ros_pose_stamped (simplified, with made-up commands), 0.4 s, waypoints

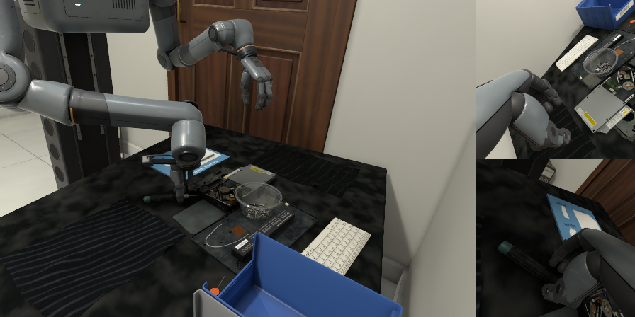R 386 -7 521, 1 0 -100, -77 64 0, 30, tips 17 23 123, 26 70 125, 6 70 125, -15 70 121. L 417 278 729, -1 0 -100, -98 17 1, 40, tips 17 -18 124, 26 -75 125, 6 -75 125, -13 -40 67. Base. Camera 883 -468 960, -50 74 -44, 81 59 7
right_pose: {position: {x: 0.3857, y: -0.0070, z: 0.5206}, orientation: {x: -0.424, y: 0.906, z: 0.001, w: 0.004}}
right_gripper: {position: 0.0302}
right_thumb: {thumb_x: 0.0172, thumb_y: 0.0232, thumb_z: 0.1234}
right_index: {index_x: 0.0256, index_y: 0.0700, index_z: 0.1247}
right_middle: {middle_x: 0.0056, middle_y: 0.0698, middle_z: 0.1246}
right_ring: {ring_x: -0.0146, ring_y: 0.0700, ring_z: 0.1212}
left_pose: {position: {x: 0.4169, y: 0.2779, z: 0.7294}, orientation: {x: 0.643, y: -0.766, z: -0.005, w: 0.002}}
left_gripper: {position: 0.0403}
left_thumb: {thumb_x: 0.0171, thumb_y: -0.0181, thumb_z: 0.1236}
left_index: {index_x: 0.0261, index_y: -0.0750, index_z: 0.1248}
left_middle: {middle_x: 0.0056, middle_y: -0.0749, middle_z: 0.1246}
left_ring: {ring_x: -0.0131, ring_y: -0.0399, ring_z: 0.0666}
base: {forward: 0.0000, left: 0.0000, turn_left: 0.000}

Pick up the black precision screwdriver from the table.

right_pose: {position: {x: 0.3859, y: -0.0071, z: 0.5184}, orientation: {x: -0.424, y: 0.906, z: 0.001, w: 0.004}}
right_gripper: {position: 0.0301}
right_thumb: {thumb_x: 0.0171, thumb_y: 0.0224, thumb_z: 0.1237}
right_index: {index_x: 0.0254, index_y: 0.0701, index_z: 0.1247}
right_middle: {middle_x: 0.0056, middle_y: 0.0697, middle_z: 0.1247}
right_ring: {ring_x: -0.0151, ring_y: 0.0698, ring_z: 0.1212}
left_pose: {position: {x: 0.4170, y: 0.2780, z: 0.7293}, orientation: {x: 0.643, y: -0.766, z: -0.005, w: 0.002}}
left_gripper: {position: 0.0399}
left_thumb: {thumb_x: 0.0171, thumb_y: -0.0183, thumb_z: 0.1236}
left_index: {index_x: 0.0262, index_y: -0.0749, index_z: 0.1249}
left_ring: {ring_x: -0.0130, ring_y: -0.0399, ring_z: 0.0665}
